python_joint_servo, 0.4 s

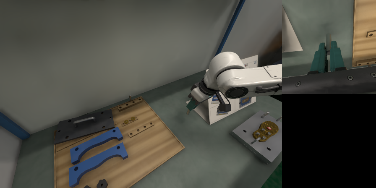R joints 99 100 -107 140 74 -63 50, 661 -242 152, 21 -2 -98, 9 100 0, 12. Torso joints 463. Base. Head -35 42. Camera 511 147 541, 61 -42 -67, -57 -82 0
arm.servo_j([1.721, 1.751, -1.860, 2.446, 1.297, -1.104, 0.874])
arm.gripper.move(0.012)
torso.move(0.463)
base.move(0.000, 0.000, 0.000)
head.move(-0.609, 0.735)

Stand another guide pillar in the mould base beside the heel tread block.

arm.servo_j([2.030, 1.819, -1.845, 2.465, 1.397, -1.029, 0.562])
arm.gripper.move(0.000)
torso.move(0.461)
head.move(-0.607, 0.735)
